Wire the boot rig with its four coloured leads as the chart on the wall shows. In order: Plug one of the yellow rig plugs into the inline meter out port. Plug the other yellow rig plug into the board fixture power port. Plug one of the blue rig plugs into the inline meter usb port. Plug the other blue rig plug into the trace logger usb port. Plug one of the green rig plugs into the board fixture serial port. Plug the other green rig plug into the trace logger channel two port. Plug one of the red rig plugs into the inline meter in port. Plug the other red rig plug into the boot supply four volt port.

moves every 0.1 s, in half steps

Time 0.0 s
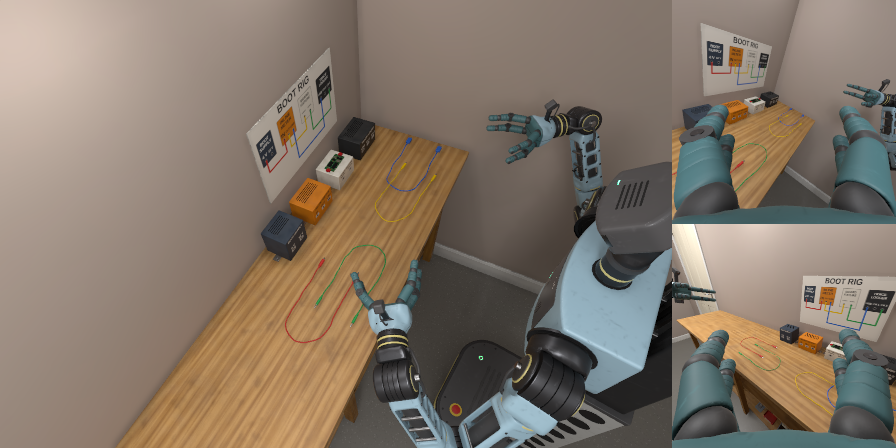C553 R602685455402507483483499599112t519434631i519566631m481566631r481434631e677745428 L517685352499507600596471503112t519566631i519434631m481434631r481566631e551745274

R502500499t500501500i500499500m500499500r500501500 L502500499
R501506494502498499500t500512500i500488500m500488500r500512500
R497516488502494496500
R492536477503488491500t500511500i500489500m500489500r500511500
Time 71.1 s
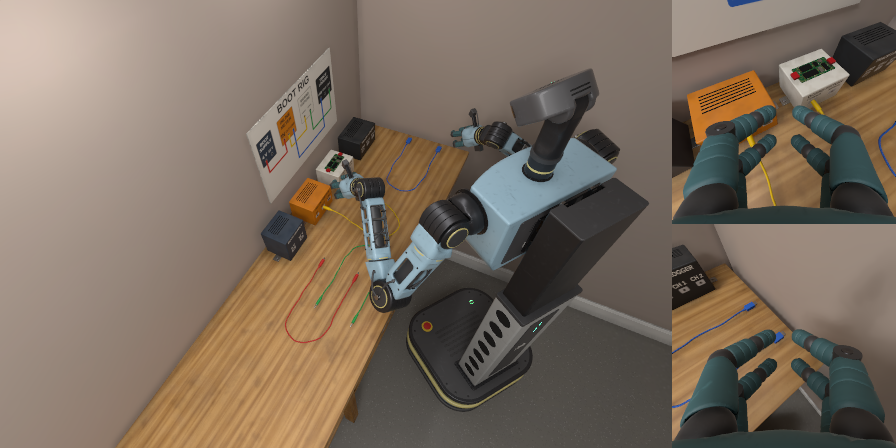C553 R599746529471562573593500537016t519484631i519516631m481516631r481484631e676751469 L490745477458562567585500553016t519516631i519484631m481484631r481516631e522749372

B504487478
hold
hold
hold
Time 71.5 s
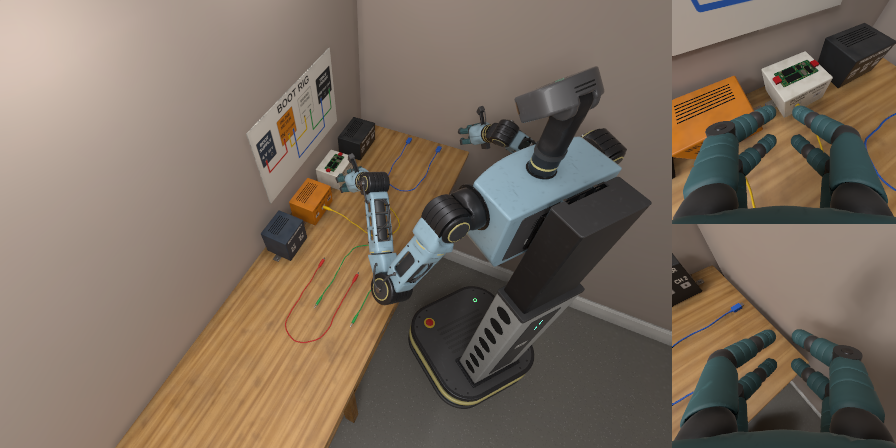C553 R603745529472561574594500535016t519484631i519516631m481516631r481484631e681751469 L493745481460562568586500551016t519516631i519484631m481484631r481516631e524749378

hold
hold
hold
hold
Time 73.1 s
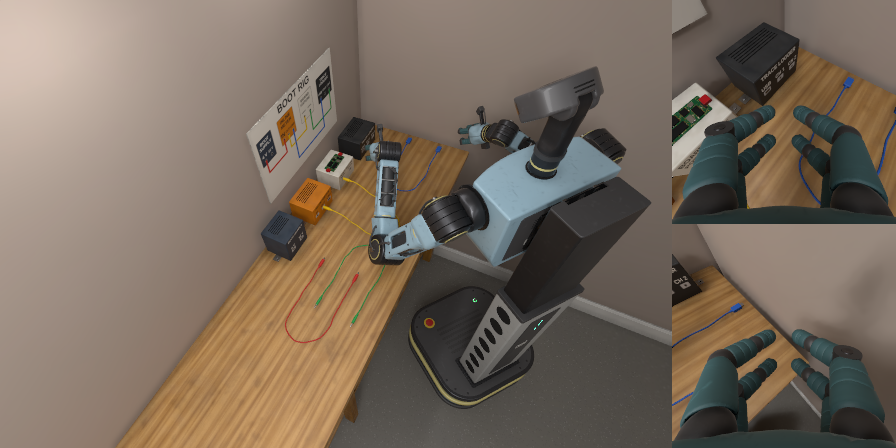C553 R603745530473562574594500535016t519484631i519516631m481516631r481484631e681751469 L523748518490567574599501512018t519517631i519483631m481483631r481517631e523748408

L580504595498534499500
L578506592498534499500
L577506589498534499500
L575510588499534497500
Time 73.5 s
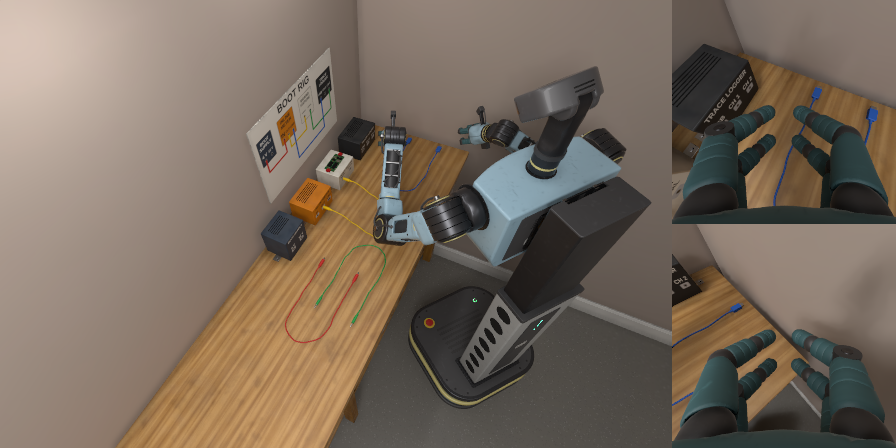C553 R603745530473562574594500535016t519484631i519516631m481516631r481484631e681751469 L537749534505569572600501492018t519517631i519483631m481483631r481517631e527744423

L572512584501536498500
L565518576505538498500
L556526568508538497500
L543536552512538495500
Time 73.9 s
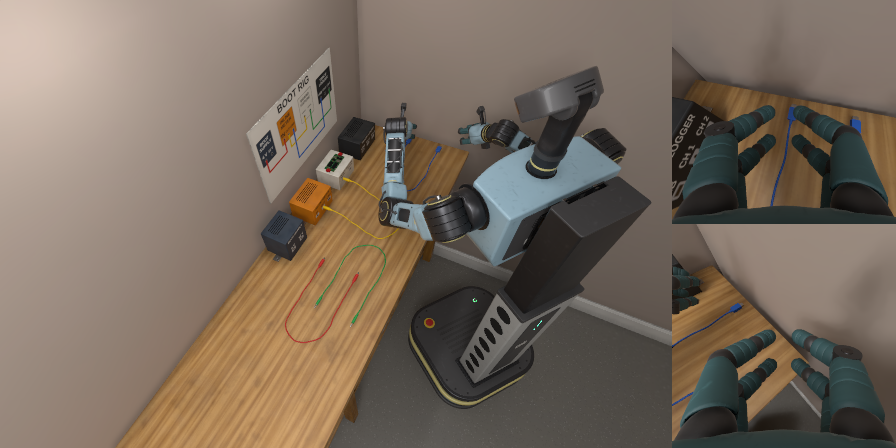C553 R603745530472562574594500535016t519484631i519516631m481516631r481484631e681751469 L549753548523567571595500469018t519517631i519483631m481483631r481517631e531738435

L531540537514536494500
L517536520514528494500
L507526508512520495500
L504514502
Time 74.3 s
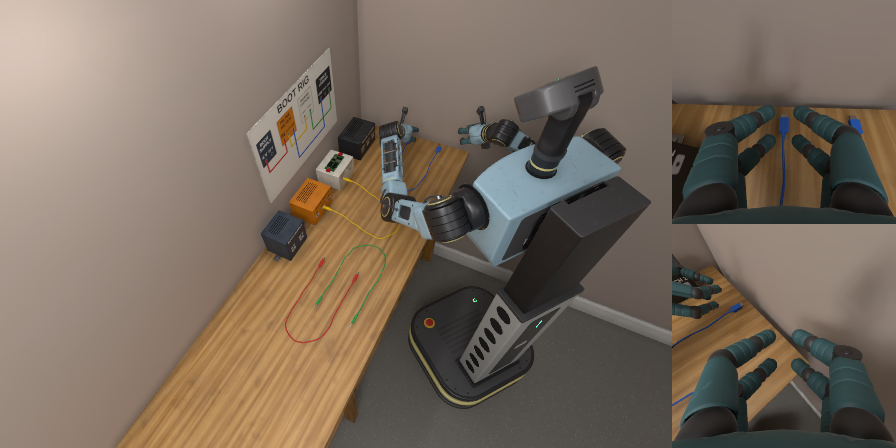C553 R603745530472562574594500535016t519484631i519516631m481516631r481484631e681751469 L552759552537561570589500454018t519517631i519483631m481483631r481517631e533736438

hold
hold
hold
L500504500505500498500
L500510500512500495500
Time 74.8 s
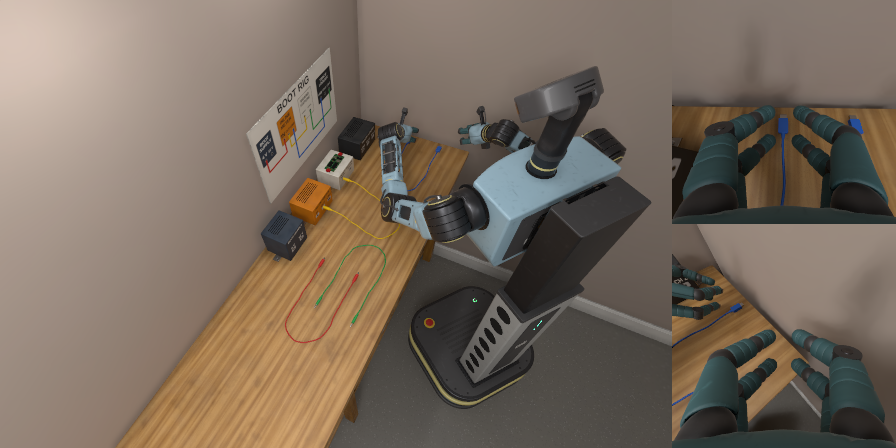C553 R603745530472562574594500535016t519484631i519516631m481516631r481484631e681751469 L552760553538560571588500453018t519517631i519483631m481483631r481517631e533736438

L502518501520500490500
L501526503527500486500
L503530504530500484500
L502534505533500483500
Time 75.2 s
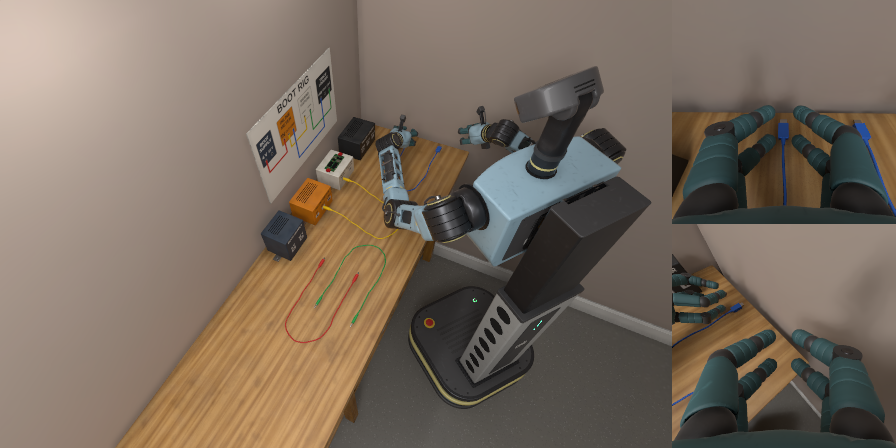C553 R603745530472562574594500535016t519484631i519516631m481516631r481484631e681751469 L553764554542546578588500452018t519517631i519483631m481483631r481517631e536740434

L503536504530500484500
L500536504529498485500
L501532503521498488500
L501530503515498492500
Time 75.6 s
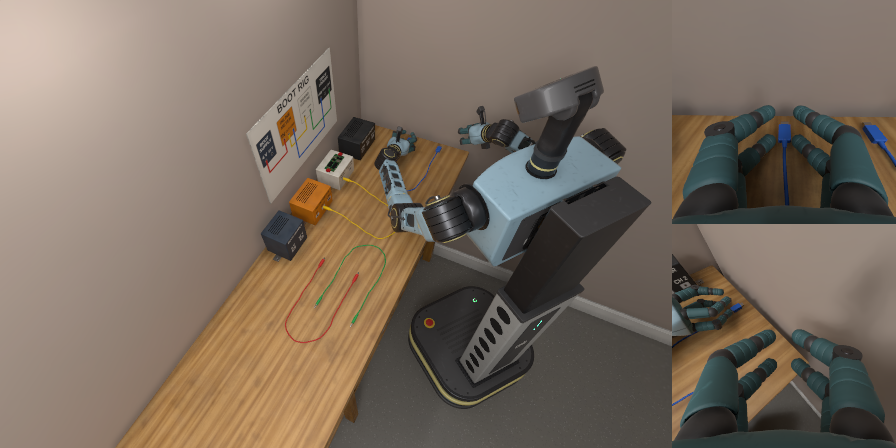C553 R603745530472562574594500535016t519484631i519516631m481516631r481484631e681751469 L553770555546527585588500453018t519517631i519483631m481483631r481517631e541743434

L502522501
L503514499
L503506499502500501500
hold
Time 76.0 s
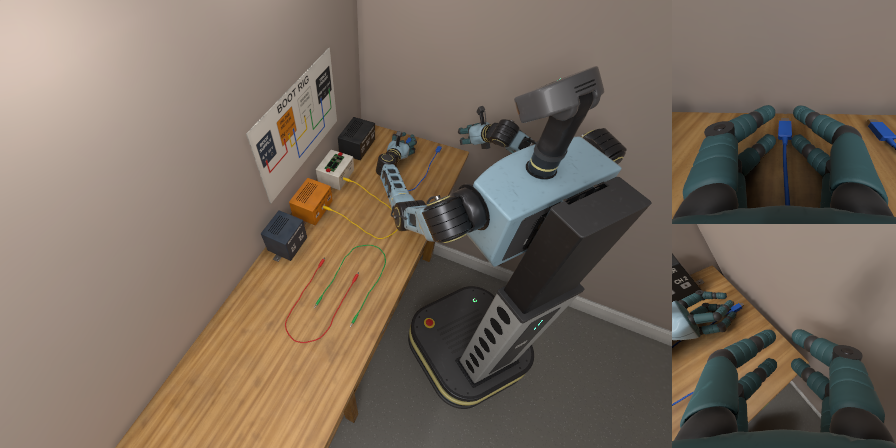C553 R603745530472561574594500535016t519484631i519516631m481516631r481484631e681750469 L553772556546523586588500453018t519517631i519483631m481483631r481517631e543742435

hold
Lr500501501
L501504498
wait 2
L501502498t500495500i500505500m500505500r500496500
hold
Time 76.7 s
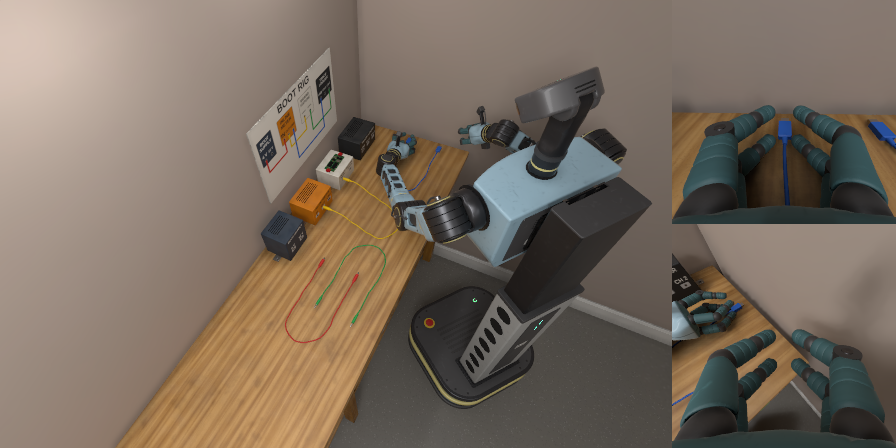C553 R603745530472561574594500535016t519484631i519516631m481516631r481484631e681751469 L553772556546523586588500453016t519516631i519484631m481483631r481516631e543742435

Lt500495500i500505500r500495500
Lt500495500i500505500m500506500r500495500
Lt500495500i500505500m500506500r500494500
Lt500495500i500505500m500506500r500494500
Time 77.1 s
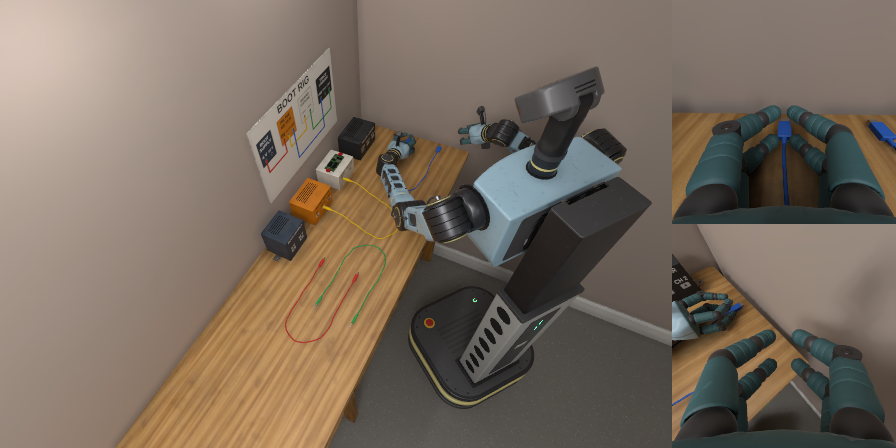C553 R603745530472561574594500535016t519484631i519516631m481516631r481484631e681751469 L553772556546523586588500453004t519510631i519490631m481487632r481513632e543742435

L501502498t500495500i500505500m500507499r500493499
Lt500496500i500505500m500507499r500492499
Lt500499499i500502499m500504498r500496498
Lt500493497i500511495m500511495r500488495
